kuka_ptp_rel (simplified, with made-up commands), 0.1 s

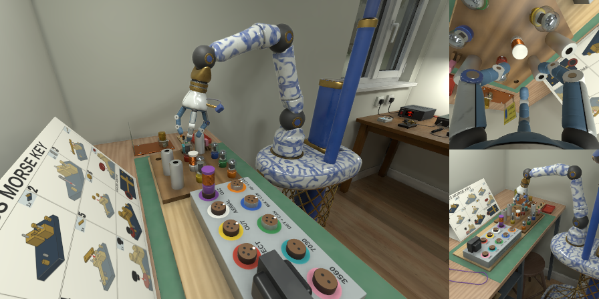R joints 14 13 22 96 -6 57 -4, 546 40 170, 25 2 -97, 94 24 25, 54, tips 0 -35 146, 30 18 147, -30 18 147. Torso joints 576. Base. Camera 698 700 434, -36 -82 -44, -92 39 1

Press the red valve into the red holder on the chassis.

PTP_REL {A1 1.09, A2 3.27, A3 -0.21, A4 -3.89, A5 -0.70, A6 5.14, A7 1.83}
GRIP(54.1)
